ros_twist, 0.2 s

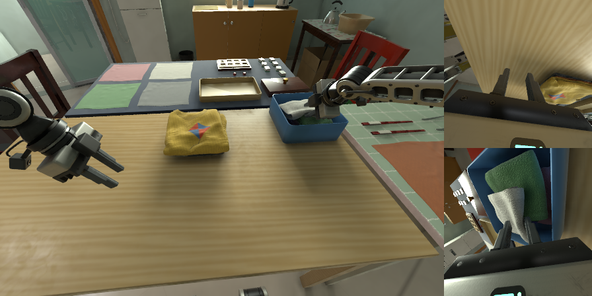R 630 -374 872, 63 -1 -78, -78 2 -63, 28. L 391 219 891, -1 -42 -91, 100 -2 0, 35. Base. Head -6 46. Camera 120 -8 1234, 69 -7 -72, -10 -99 0

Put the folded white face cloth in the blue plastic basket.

right_twist: {linear: {x: -0.050, y: 0.000, z: 0.026}, angular: {x: 0.00, y: 0.00, z: 0.00}}
right_gripper: {position: 0.028}
left_twist: {linear: {x: 0.000, y: 0.000, z: 0.000}, angular: {x: 0.00, y: 0.00, z: 0.00}}
left_gripper: {position: 0.035}
cmd_vel: {linear: {x: 0.000, y: 0.000}, angular: {z: 0.00}}
head: {pan: 0.00, tilt: 0.00}
